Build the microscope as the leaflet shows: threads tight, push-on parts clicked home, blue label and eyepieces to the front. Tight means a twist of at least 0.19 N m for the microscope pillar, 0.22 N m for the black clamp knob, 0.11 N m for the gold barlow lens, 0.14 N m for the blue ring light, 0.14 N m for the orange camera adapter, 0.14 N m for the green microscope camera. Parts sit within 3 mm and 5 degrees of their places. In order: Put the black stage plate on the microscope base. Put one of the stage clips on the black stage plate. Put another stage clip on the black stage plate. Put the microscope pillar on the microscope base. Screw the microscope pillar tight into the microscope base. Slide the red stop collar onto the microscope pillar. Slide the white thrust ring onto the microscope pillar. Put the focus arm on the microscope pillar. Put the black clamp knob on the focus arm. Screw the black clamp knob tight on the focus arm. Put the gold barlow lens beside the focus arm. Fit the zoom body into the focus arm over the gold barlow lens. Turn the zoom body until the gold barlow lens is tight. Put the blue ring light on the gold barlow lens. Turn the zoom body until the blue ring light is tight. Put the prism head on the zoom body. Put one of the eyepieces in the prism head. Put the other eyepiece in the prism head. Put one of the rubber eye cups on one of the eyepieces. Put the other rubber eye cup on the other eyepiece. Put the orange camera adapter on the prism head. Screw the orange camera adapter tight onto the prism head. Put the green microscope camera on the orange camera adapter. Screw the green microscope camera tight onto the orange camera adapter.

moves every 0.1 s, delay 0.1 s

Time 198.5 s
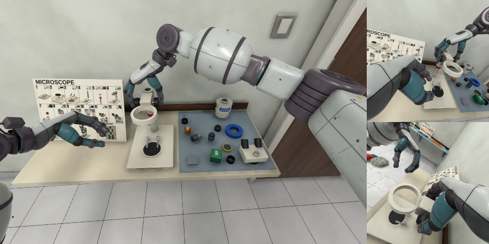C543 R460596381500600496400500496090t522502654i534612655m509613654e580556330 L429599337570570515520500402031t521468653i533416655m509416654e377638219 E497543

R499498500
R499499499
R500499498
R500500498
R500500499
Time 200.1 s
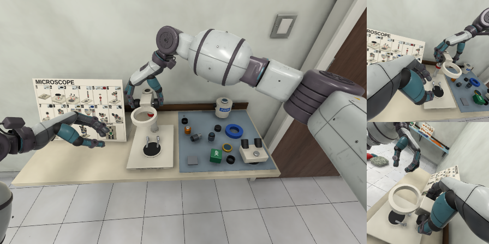C543 R459597381500600496400500496090t521502654i533612655m509613654e580556330 L429599337570570515520500402031t521468653i533416655m509416654e377638219 E497543

R500498501495500500500
R501498501495500500500
R501498501496500500500e496498501
R500499501496501500500e496498501
R500503500497501500500e497502500
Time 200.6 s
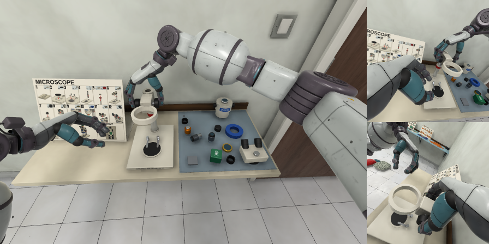C543 R460598381500599488400500496090t521502654i533612655m509613654e577557330 L429599337570570515520500402031t521468653i533416655m509416654e377638219 E497543

R500509500498500500500e497505500
R501513500e500506499
R501514500e500507499
R500510500e500505499
R500504500
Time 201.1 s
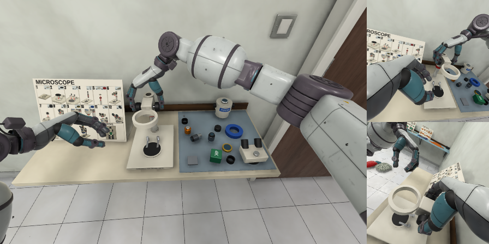C543 R460603381500599486400500496090t521502654i534612655m509613654e577560330 L429600337570570515520500402031t521468653i533416655m509416654e377639219 E497543

hold
hold
R500505500
R500511500499501500500
R501513500
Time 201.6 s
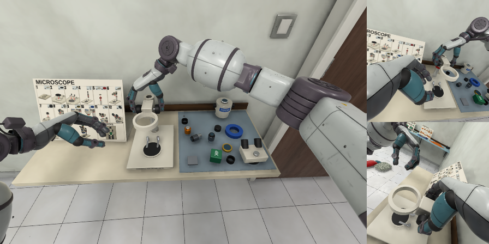C543 R459606381500599486400500497090t521502654i534612655m509613654e577561330 L429599337570570515520500402031t521468653i533416655m509416654e377639219 E497543

R501510500
R501507500
R500504500
Rt504533499m499483499
hold
hold
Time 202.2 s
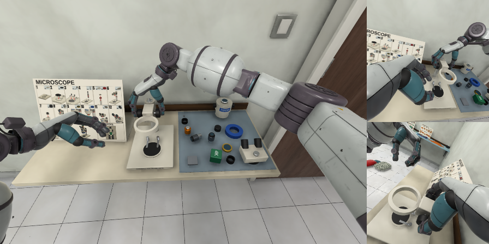C543 R459610381500599485400499497090t521502654i534612655m509613654e576564330 L429599337570570515520500402031t521468653i533416655m509416654e377639219 E497543

L519492509499503503500
L539484518499505506500
R501501501 L549487523499506508500e501488558
L550497523499507508500e510492553
L547510522499507507500e516497542
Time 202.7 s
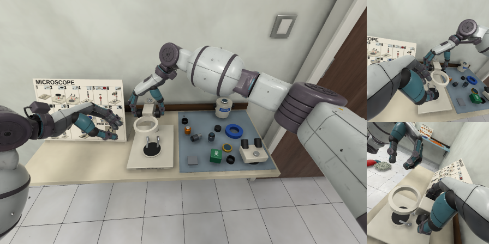C543 R459610381500599485400499497090t522502654i534612655m509613654e576564330 L442596343565575509514500401031t521468653i533416655m509416654e376635235 E497543

L541520520500506507500
L529524513500504505500
L516522507500502502500
L506519503
L502515501
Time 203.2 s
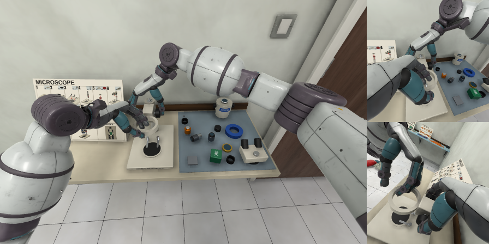C543 R459611381500599485400499497090t522502654i534612655m509613654e576564330 L460605351557582502504500400031t521468653i533416655m509416654e383635248 E497543

L501509500501500500500
L500504500
Rt502533499 L500501500
hold
hold
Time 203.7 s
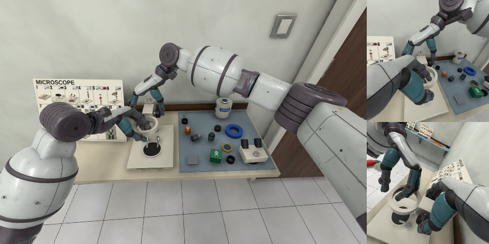C543 R459611382500599485400499497090t522502654i534612655m509613654e576564330 L461609351557582503504500400031t521468653i533416655m509416654e384637245 E497543

Lt500496500i500504500m500503500
Lt500494500i500505500m500505500
Li500506500
Lt500496500i500506500m500505500
Lt500496500i500506500m500505500
Lt500496500i500506500m500505500
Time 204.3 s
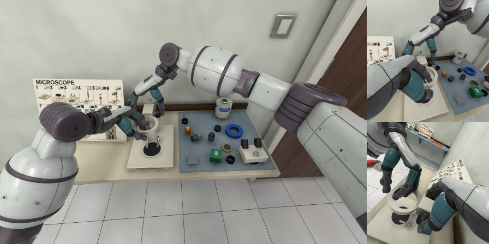C543 R459611382500599485400499497090t522502654i534612655m509613654e576564330 L461609351557582503504500400018t521462653i533424655m509422654e384637245 E497543

Lt500496500i500501500m500505500
Lt500496500m500505500
Lt500496500i500500499m501500500
Lt500496500m500499499
Lt500496500
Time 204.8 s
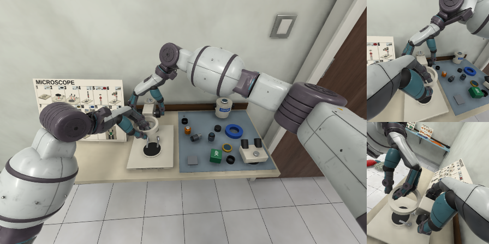C543 R459611381500599485400499497090t522502654i534612655m509613654e576564330 L461609351557582503504501400009t521455653i533425655m509426655e384637245 E497543

Lt500501500m500501500
Rt501533499 Lt501495498i500504499m500505499
Lt501488496i499507498m499508498
Lt502483494i499509497m499509496
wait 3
R501501500t500517501i500492501m500491500 Lt501485495
Rt501500500i500500501m500499500
Rt500499500i500501500m500501500
hold
Rt500499500i500500499
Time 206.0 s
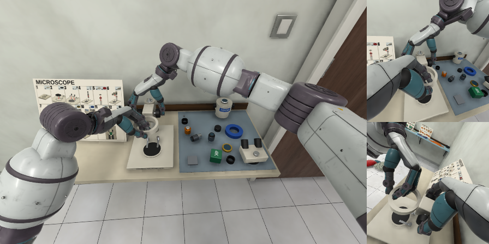C543 R459611381500599485400499497093t522501654i534615655m509615654e577564330 L461609351557582503504501400005t522453653i534427654m509427654e384637245 E497543

Rm499500500
Rt500495500i500505500m500504500
Rt500492500i500509500m500510500
Ri500508500m501510500
Rm500505500
hold
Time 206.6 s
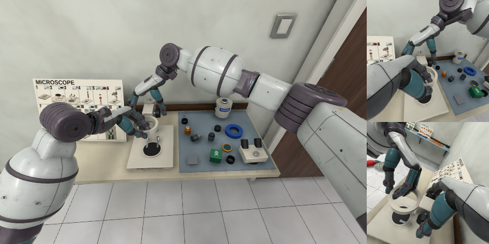C543 R460611381500599485400499497111t522492654i534624654m509624655e576564330 L461609351557582503504500400005t522453653i534427654m509427654e384637245 E497543

Rm500499500
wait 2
R500494500
R500483500
R500476500e501485503
R500476499
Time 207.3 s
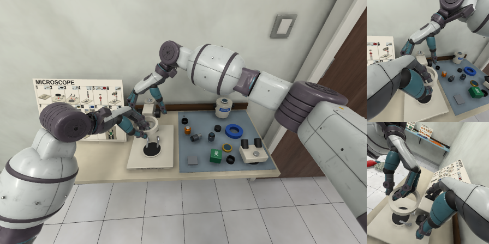C543 R460607381500599485400499497112t522492653i534625654m509624654e576563330 L461609351557582503504500400005t522453653i534427654m509427654e384637245 E497543

R500481499
R500490500
R500497500
hold
hold
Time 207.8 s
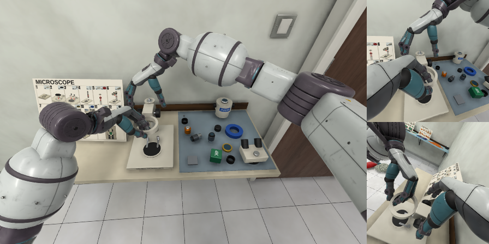C543 R460599381500599485400499497112t522492653i534625654m509624654e577558330 L461609351557582503504500400005t522453653i534427654m509427654e384637245 E497543

hold
R517486503501497500500t500502500i500495500m500497500
R535473507502493501500t500506500i500492500m500493500
R544466509502492501500t500508500i500490500m500490500e522485496
R545469508501492500500t499510499i500490500m500489500e522483495
R546472509501492500500t499510499i500490500m500489500e521485495
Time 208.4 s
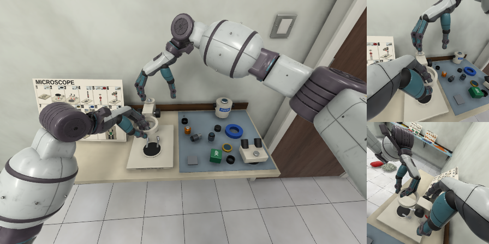C543 R473589384500599488401499488095t522499654i534615654m509616654e583555329 L460609351557582503504501400005t522453653i534427654m509427654e384637245 E497543

R547478509501492500500t500510500i500490500m500490500e521490494
R550484510501492500500t500510500i500490500m500490500e521493493
R553491510502492500500t500511500i500489500m500489500e522496492
R554498511502491500500t500510500i500495500m500495500e520499492
R553507510501491500500t500503500i500496500m500495500e518503492
